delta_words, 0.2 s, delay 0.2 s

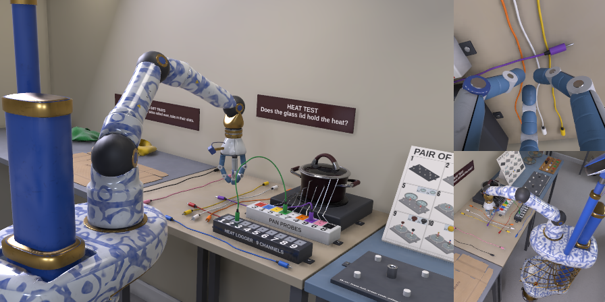R 41 503 1606, 3 100 -2, -10 2 99, 13, tips 0 -14 147, 12 7 147, -13 7 146. Base. Camera 590, 1 24 97, 100 -4 0

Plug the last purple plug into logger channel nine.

R left 14 down 34 away 15 cw 10 open 1t500501501i501500500m499500500 B500500500
